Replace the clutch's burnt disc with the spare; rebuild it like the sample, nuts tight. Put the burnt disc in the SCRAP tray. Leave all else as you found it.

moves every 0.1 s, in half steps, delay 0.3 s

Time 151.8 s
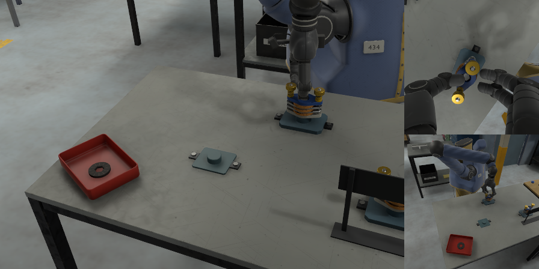C537 R549669520499600500509500600026t500475659i515524660m485523660e481569608

R513498473t500501499
R556496484
R577496493
R572498497m500494498
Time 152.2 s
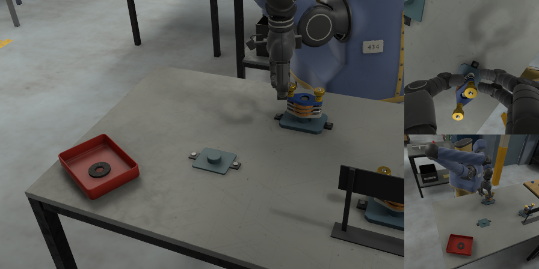C537 R537669518501600500509500600027t500475659i515524660m485525660e477572611

R539498517i500496499
R497500536i500494499
R451498534i500498499m500500501
R428498518i500499500
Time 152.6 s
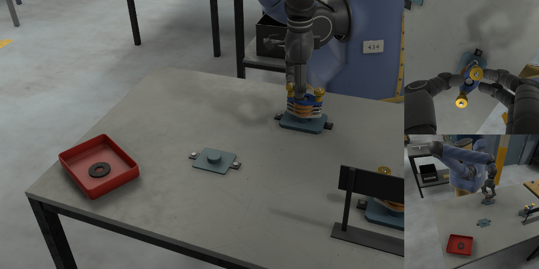C537 R550669517499600500509500600028t500475658i515527661m485524660e482568606

R434500492
R462500474t500505499
R513498473
R556496484t500501500
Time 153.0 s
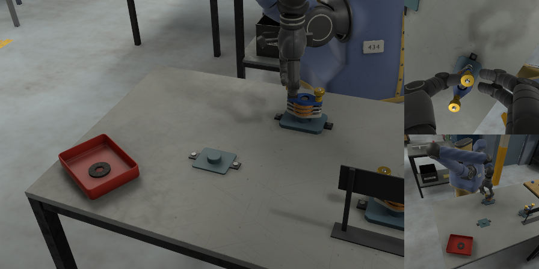C537 R540669521501600500509500600028t500473659i515523660m485524660e475573613

R576496491t500499500m500496498
R572498497t500499500m500494497
R541498516i500496499m500498499
R501500534i500494498
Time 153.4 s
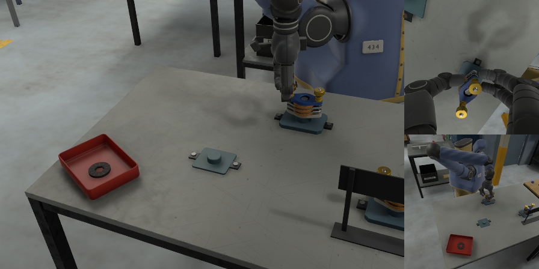C537 R541669517500600500509500600028t500475658i515523660m485529662e478571609

R468498534i500498499
R457498517499494498500
R474498493500462500500
R493500481501428502500t500505499
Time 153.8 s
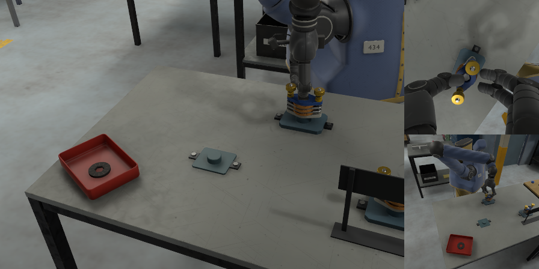C537 R548669521500600500509500600026t500475658i515523660m485523660e478571610

R505498485501410502500t500504499e510490483
R507496495500412500500
R503498501498444501500t500501500
R501498504498478501500t500499500
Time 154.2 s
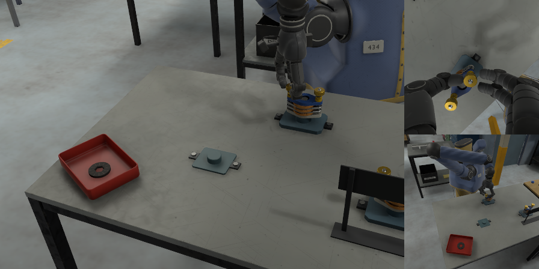C537 R544669519500600500474500597026t500474659i515523660m485523660e479570609

Rt500499500
R503496501
Rt500504500i500496500m500496500
Rt500505500i500495500m500495500
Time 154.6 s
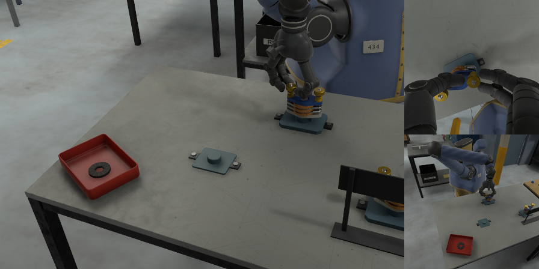C537 R544669519500600500443500582026t500475658i515523660m485523660e479569609

hold
Rt500503500i500501500m500501500
Rt500503500i500501500m500501500
Rt500501499i500497499m500497499
